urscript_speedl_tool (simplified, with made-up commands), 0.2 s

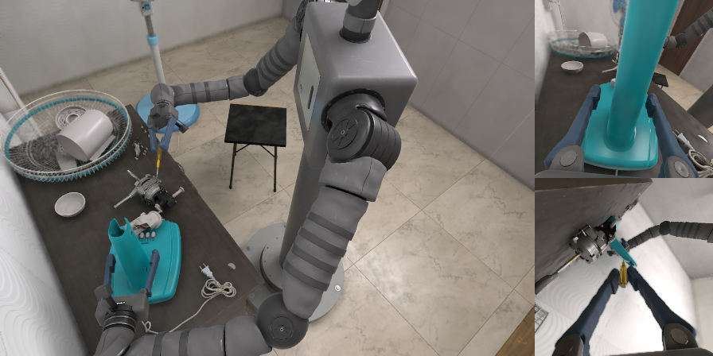R -283 797 722, 12 0 -99, 85 -52 10, 13. L -280 812 357, -14 27 95, 99 0 15, 90. Camera 1675, 5 79 61, 100 -7 0

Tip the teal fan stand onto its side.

right: speedl(in_tool([0.000, 0.000, 0.000, 0.00, 0.00, 0.00]), a=5)
right: rq_move(255)
left: speedl(in_tool([0.001, 0.000, 0.002, 0.00, 0.00, 0.00]), a=5)
left: rq_move(151)
